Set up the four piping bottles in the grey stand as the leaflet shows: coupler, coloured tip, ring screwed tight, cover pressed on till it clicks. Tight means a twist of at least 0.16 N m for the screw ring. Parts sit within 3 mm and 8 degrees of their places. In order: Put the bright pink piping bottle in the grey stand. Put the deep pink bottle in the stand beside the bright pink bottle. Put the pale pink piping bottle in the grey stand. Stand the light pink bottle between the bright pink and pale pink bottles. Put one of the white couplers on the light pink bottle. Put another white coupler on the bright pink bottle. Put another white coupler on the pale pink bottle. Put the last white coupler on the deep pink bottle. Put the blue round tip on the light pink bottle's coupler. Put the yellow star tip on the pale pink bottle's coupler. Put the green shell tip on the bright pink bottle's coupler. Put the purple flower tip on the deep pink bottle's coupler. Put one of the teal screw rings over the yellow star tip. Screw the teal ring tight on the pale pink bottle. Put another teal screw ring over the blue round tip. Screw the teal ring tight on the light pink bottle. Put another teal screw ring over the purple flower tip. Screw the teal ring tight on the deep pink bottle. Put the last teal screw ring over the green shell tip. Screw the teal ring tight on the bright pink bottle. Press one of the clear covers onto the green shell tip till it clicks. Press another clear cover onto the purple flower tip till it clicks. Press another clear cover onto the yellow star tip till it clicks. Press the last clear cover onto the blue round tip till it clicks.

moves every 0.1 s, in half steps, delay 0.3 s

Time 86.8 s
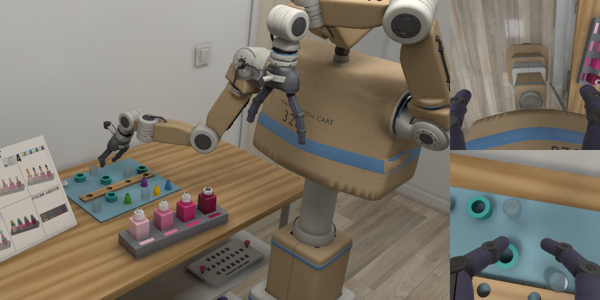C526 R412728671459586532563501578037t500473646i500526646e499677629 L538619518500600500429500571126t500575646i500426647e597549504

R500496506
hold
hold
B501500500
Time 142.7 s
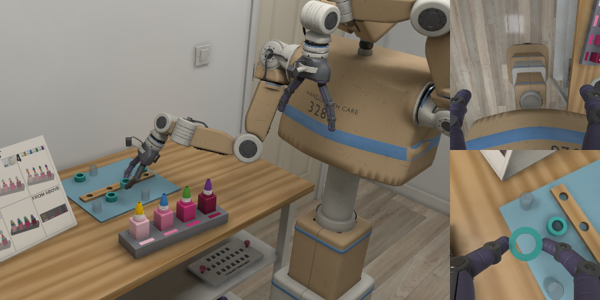C526 R439717617447584486474500596033t500476646i500525646e533678613 L559619538500600500429500571126t500575646i500426647e617549525

R560458408499476499500
R560458411500476497500
R556462415500478497500e458494551
R545468433499482499500e469492525
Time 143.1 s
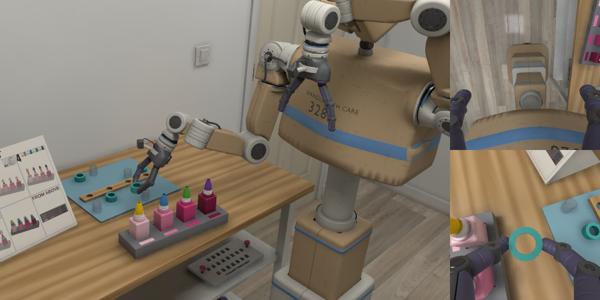C526 R451709597449583477459500591033t500476646i500525646e537682623 L559619538500600500429500571126t500575646i500426647e617549525

R535476453499488499500e479492505
R523482472499492499500
R512490487
hold
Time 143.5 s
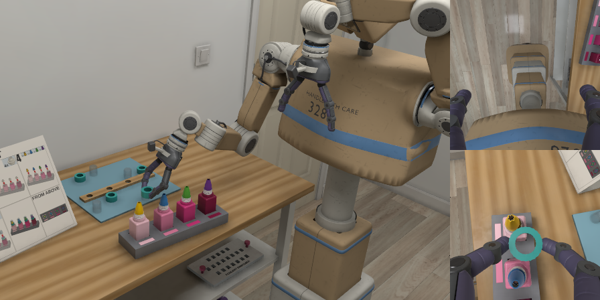C526 R460702581453584471447500585033t500476646i500525646e529681636 L559619538500600500429500571126t500575646i500426647e617549525

hold
hold
R487498488
R469500477
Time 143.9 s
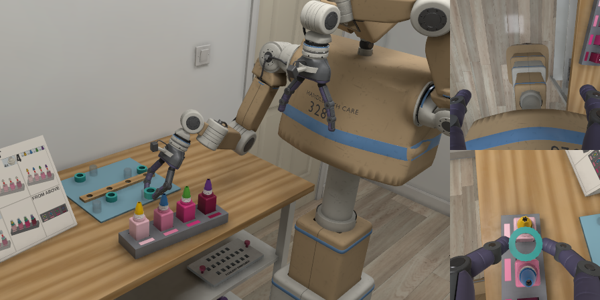C526 R462701578455584470445500583033t500476646i500525646e527681636 L559619538500600500429500571126t500575646i500426647e617549525

R463502472
R471502476
R485502487
R497504497
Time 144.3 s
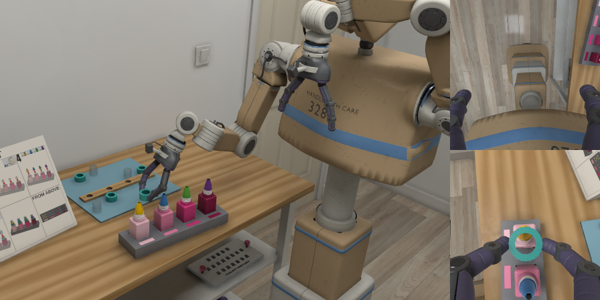C526 R458702576455584469445501583033t500476646i500525646e527680630 L559619538500600500429500571126t500575646i500426647e617549525

R501512501
R503522500
R503528500
R503528500
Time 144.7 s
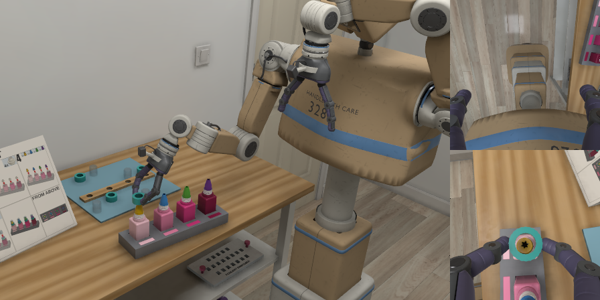C526 R454703573455584470445500583033t500476646i500525646e528679623 L559619538500600500429500571126t500575646i500426647e617549525

R504522501
R504516501
R504506501
hold
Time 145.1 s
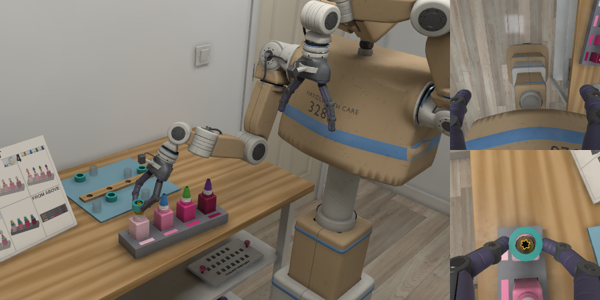C526 R454710573455584469445501583033t500476646i500525646e535680617 L559619538500600500429500571126t500575646i500426647e617549525

hold
hold
hold
R503498500
R503500500
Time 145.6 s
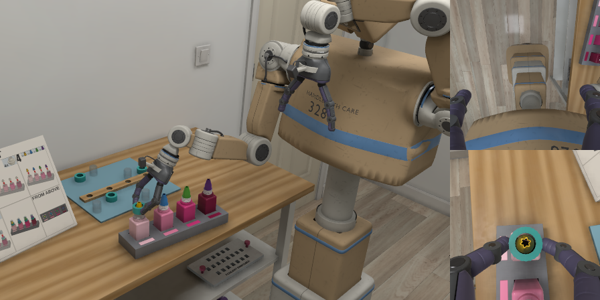C526 R454711573455584470445500583033t500476646i500525646e537680615 L559619538500600500429500571126t500575646i500426647e617549525

R504502498
R503506500
R503506500
R503506500
R503504500
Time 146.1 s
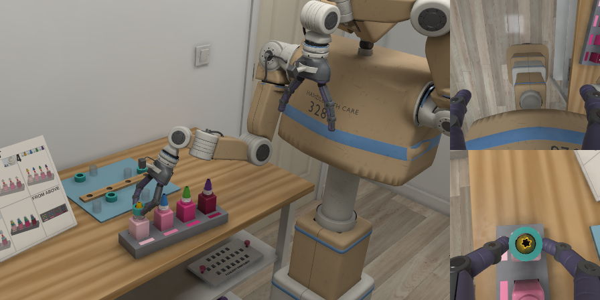C526 R454712573455584470445500583033t500476646i500525646e538680615 L559619538500600500429500571126t500575646i500426647e617549525

R503504500
R503504500
hold
hold
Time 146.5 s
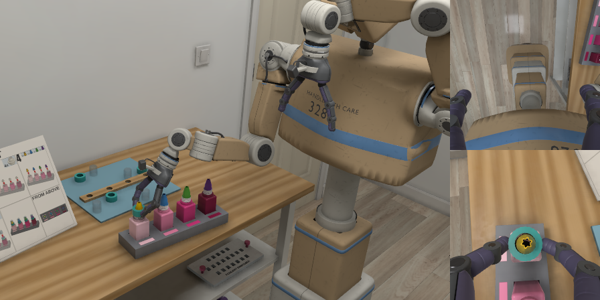C526 R454713573455584470445500583033t500475646i500525646e539680614 L559619538500600500429500571126t500575646i500426647e617549525

hold
R504498501
R504494501
R504492501
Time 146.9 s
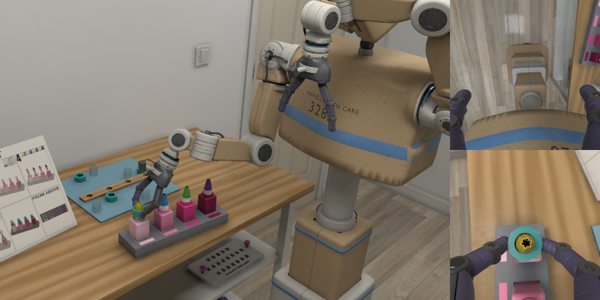C526 R454714573454584470445500583033t500475646i500524646e540680613 L559619538500600500429500571126t500575646i500426647e617549525

R503490500
hold
hold
hold
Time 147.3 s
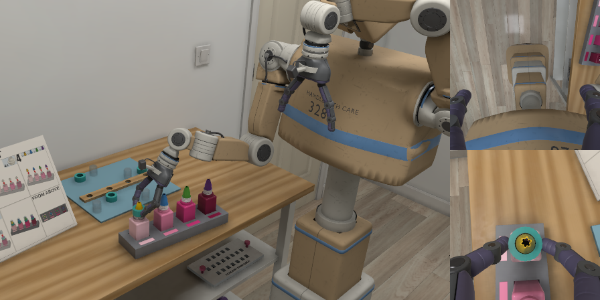C526 R454713573455584470445500583033t500475646i500525646e539680614 L559619538500600500429500571126t500575646i500426647e617549525

R503496503
R503498503
R503502503
R503504500
R503504500
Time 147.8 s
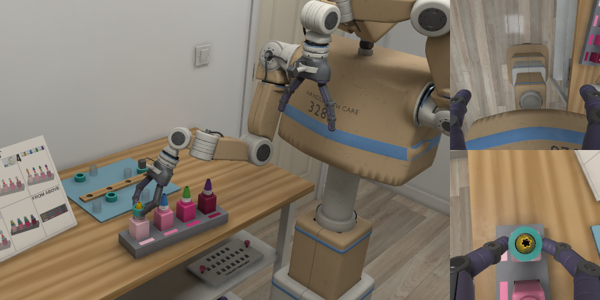C526 R454713573455584470445500583033t500475646i500525646e539680614 L559619538500600500429500571126t500575646i500426647e617549525

R503502500
R503502500
R503502500
hold
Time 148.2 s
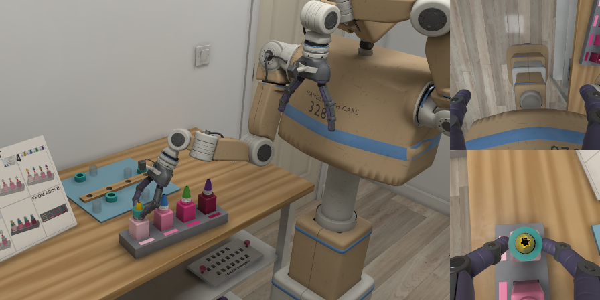C526 R454714573455584470445500583033t500475646i500525646e540680613 L559619538500600500429500571126t500575646i500426647e617549525

hold
hold
R503498500500496500500t500504499i500493498
R503498500500494500500t500499500i500499500
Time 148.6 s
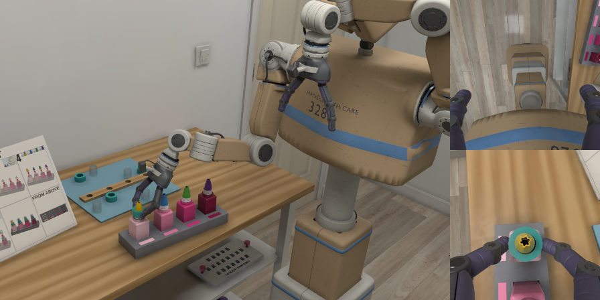C526 R454715573455584470445500583033t500476645i500525646e540680613 L559619538500600500429500571126t500575646i500426647e617549525

R503498500500492500500t500498500i500502500
R503498500504486501500t500496500i500504500
R500496497527456500500t500493500i500507500
R499494499551424501500i500507500
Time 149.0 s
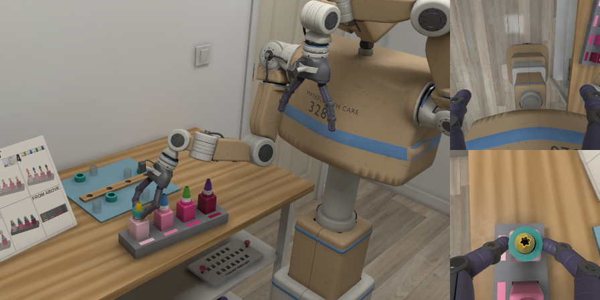C526 R454715573455584469443500582035t500474645i500526646e541679612 L559619538500600500429500571126t500575646i500426647e617549525

R499496501559404497500
R497496500558396493500i500502500
R499494499552390488500
R500492497545390484500
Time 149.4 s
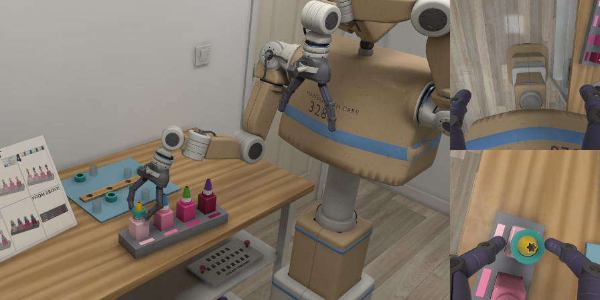C526 R454715573466590475417484554048t500468646i500532647e532679617 L559619538500600500429500571126t500575646i500426647e617549525

R500494497536390479500
R499494499530390476500
R501494499519388485500
R503494500508388494500
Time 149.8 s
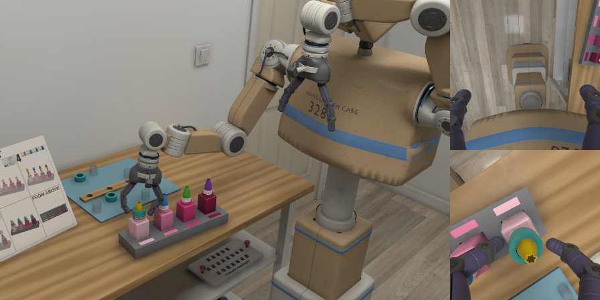C526 R454715573488599491404486474050t500467646i500533647e518672615 L559619538500600500429500571126t500575646i500426647e617549525

R504496501501390499500
R503496500499390499500
R504496498499388499500
R503496500500388500500
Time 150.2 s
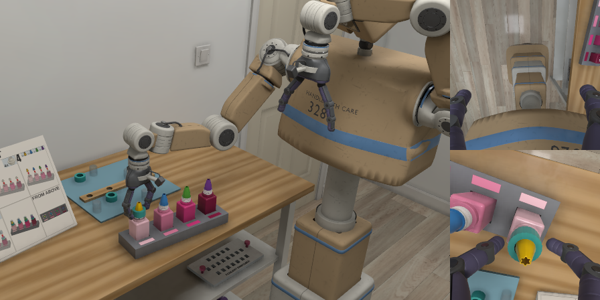C526 R453715573500600501452501412050t500467646i500533647e510665610 L558619538500600500429500571126t500575646i500426647e617549525

R503496500499388501500
R503496500500390500500
R504496501500388500500
R504496501500386500500
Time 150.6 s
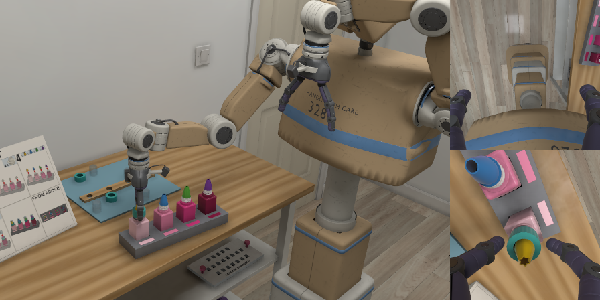C526 R453715573500600501529500404050t500467646i500533647e509664609 L559619538500600500429500571126t500575646i500426647e617549525

R504496501499386499500
R504496501500390500500
R504494501500390500500
R504496501500396500500
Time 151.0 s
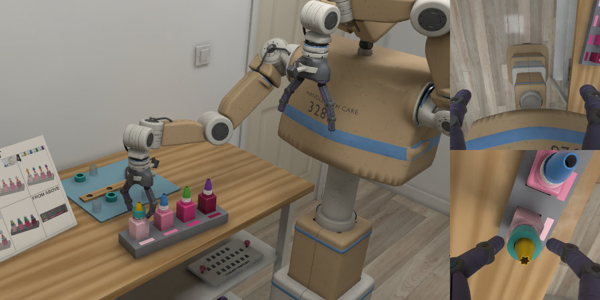C526 R453715573500600500589500455050t500467646i500533647e506661609 L559619538500600500429500571126t500575646i500426647e617549525

R504496501501434499500
R504494501500474500500
hold
hold
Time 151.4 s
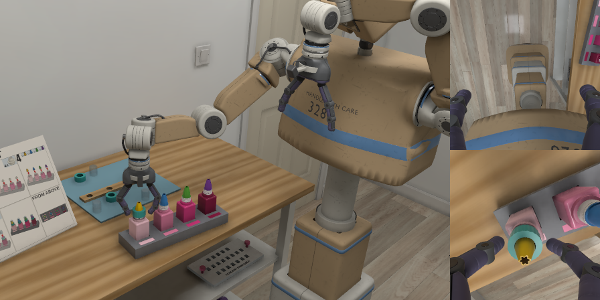C526 R453715573499600500596500528050t500467646i500533647e502656609 L559619538500600500429500571126t500575646i500426647e617549525

R506496503
hold
Rt500504500i500495500
R504496504
Rt500504500i500495500
